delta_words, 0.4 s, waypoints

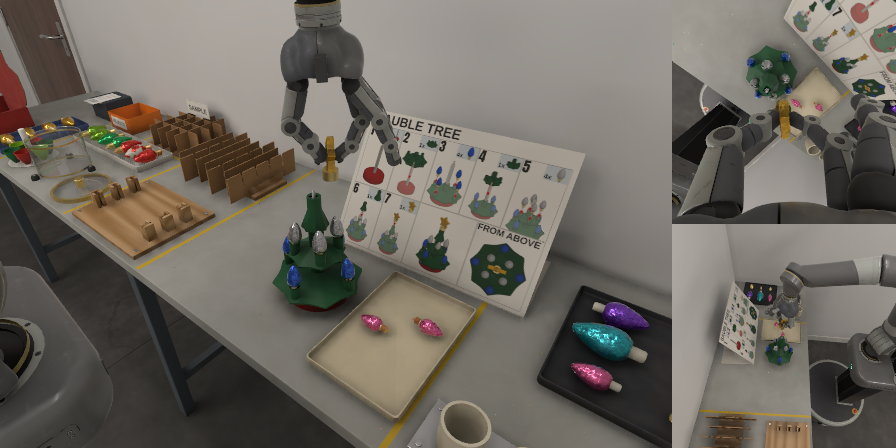R -15 267 599, 5 100 2, 100 -5 1, 6, tips 0 -16 175, 30 96 176, 0 14 177, -30 95 176. Base. Camera 571, -1 56 83, 100 2 0

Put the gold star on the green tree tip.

R left 29 down 17 away 18 tipnear 1 ccw 24 tipright 1 close 6t500513495i500500500m500480491r500500500 B500500500
